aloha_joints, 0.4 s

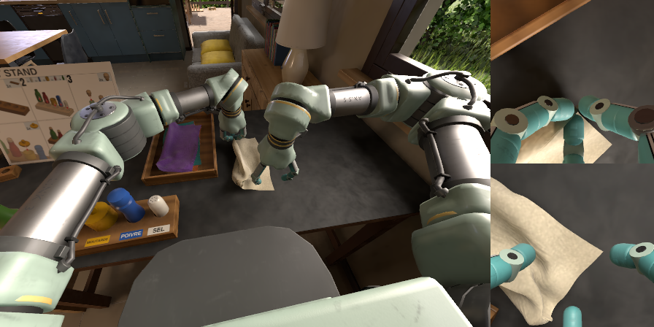R joints 97 39 -91 129 -129 108 56, 417 -144 68, 18 1 -98, -98 1 -18, 71, tips 0 -43 147, 38 22 146, -37 22 147. L joints 90 0 -91 65 -135 95 38, 634 -61 37, 33 -3 -94, 94 0 33, 5, tips 0 15 147, 8 -3 146, -8 -3 146. Torso joints 244. Base. Head -10 48. Camera 104 -15 478, 65 -12 -75, -17 -98 0
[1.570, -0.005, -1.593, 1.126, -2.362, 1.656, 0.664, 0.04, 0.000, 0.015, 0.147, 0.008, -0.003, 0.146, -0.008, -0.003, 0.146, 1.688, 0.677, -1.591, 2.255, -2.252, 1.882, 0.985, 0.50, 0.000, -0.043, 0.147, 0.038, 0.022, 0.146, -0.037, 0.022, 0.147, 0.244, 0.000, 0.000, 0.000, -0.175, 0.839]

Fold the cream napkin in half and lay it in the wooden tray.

[1.570, -0.005, -1.593, 1.126, -2.362, 1.656, 0.664, 0.00, 0.000, 0.014, 0.147, 0.003, -0.003, 0.144, -0.005, -0.003, 0.145, 1.693, 0.687, -1.597, 2.252, -2.250, 1.885, 0.969, 0.50, 0.000, -0.043, 0.147, 0.038, 0.022, 0.146, -0.037, 0.021, 0.146, 0.244, 0.000, 0.000, 0.000, -0.176, 0.839]
